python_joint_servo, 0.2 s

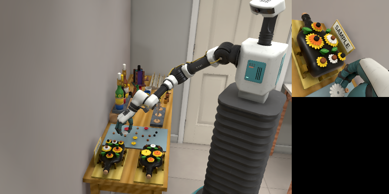R joints -13 54 89 31 -44 38, 389 -574 88, 0 0 -100, 89 -46 0, 33, tips 15 23 124, 23 72 125, 6 71 125, -10 41 57, -21 40 52. Torso joints 426. Base. Camera 1440 233 977, -75 -48 -45, -55 83 4
arm.servo_j([-0.225, 0.938, 1.547, 0.549, -0.770, 0.660])
arm.gripper.move(0.033)
arm.move_thumb(0.015, 0.023, 0.124)
arm.move_index(0.023, 0.072, 0.125)
arm.move_middle(0.006, 0.071, 0.125)
arm.move_ring(-0.010, 0.041, 0.057)
arm.move_little(-0.021, 0.040, 0.052)
torso.move(0.426)
base.move(0.000, 0.000, 0.000)

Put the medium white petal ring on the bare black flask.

arm.servo_j([-0.226, 0.932, 1.681, 0.485, -0.887, 0.747])
arm.gripper.move(0.018)
arm.move_thumb(0.016, 0.032, 0.123)
arm.move_index(0.023, 0.067, 0.125)
arm.move_middle(0.006, 0.068, 0.125)
